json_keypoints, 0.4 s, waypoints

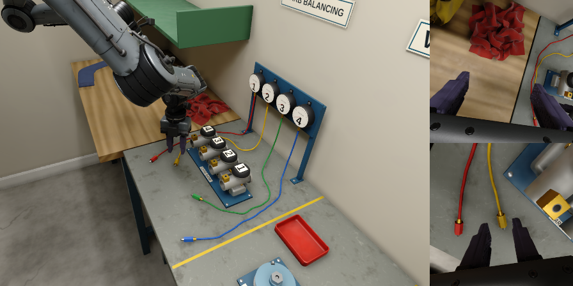R 348 -131 881, -5 -7 -100, 79 -61 0, 34. L 384 164 1069, 44 -11 -89, 12 -98 18, 94. Base. Camera 92 -834 1506, 39 67 -63, 88 -47 4
{"right": {"points": [353.8, -122.5, 1000.5, 326.1, -114.9, 880.9, 369.1, -147.9, 881.1]}, "left": {"points": [330.2, 177.0, 1175.7, 390.6, 108.6, 1079.1, 376.6, 220.0, 1058.8]}, "base": [0.0, 0.0, 0.000]}

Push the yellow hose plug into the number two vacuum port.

{"right": {"points": [350.3, -126.7, 952.8, 322.7, -118.7, 833.2, 365.4, -152.1, 833.4]}, "base": [0.0, -0.1, 0.000]}
